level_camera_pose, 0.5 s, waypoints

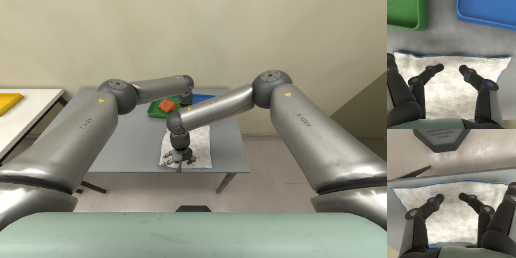R -50 640 262, 0 100 -1, -100 0 3, 29, tips 0 -24 145, 23 102 129, 0 22 146, -23 102 129. L -39 642 522, 1 100 8, 100 0 -4, 30, tips 0 24 144, 23 -103 129, 0 -23 147, -23 -102 129. Base. Head 0 53. Camera 693, 0 80 60, 100 0 0
R488660315500600499400500503029t500500500i500500500m500500500r500500500 L490660381501600508600500496030t500500500i500500500m500500500r500500500 B500500500 E500500

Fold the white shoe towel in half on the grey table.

R487668315500600499400500505029t500499500 L491669380501600508600500495030i500501501
